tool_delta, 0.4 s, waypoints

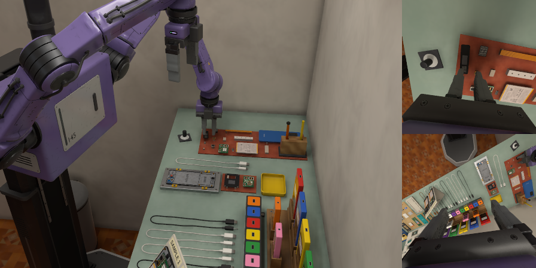R -43 462 972, 0 100 0, 39 0 92, 94. L 31 908 1361, 0 100 -1, 99 0 -11, 25. Base. Camera 955, 0 56 83, 100 0 0

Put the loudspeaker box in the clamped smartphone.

R500500500500500500500 L553521507500501500500 B500500500
